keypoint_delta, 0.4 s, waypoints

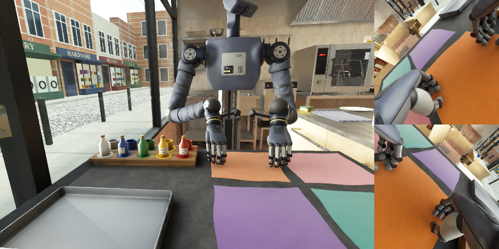R 120 311 704, 0 100 0, 2 0 -100, 15, tips 16 37 122, 21 67 125, 4 67 124, -12 64 121, -27 67 109. L 313 311 672, 0 100 -1, 35 1 94, 15, tips 16 -37 121, 21 -66 124, 4 -69 125, -12 -65 122, -28 -67 109. Base. Camera 325, -1 23 97, 100 2 0

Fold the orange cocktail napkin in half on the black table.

R500502502499501484498501514t501505499i500493498m500495499r500498500l500497500 L501502500500500506497500497t499505503i500503501m500503501r500501500l500501500
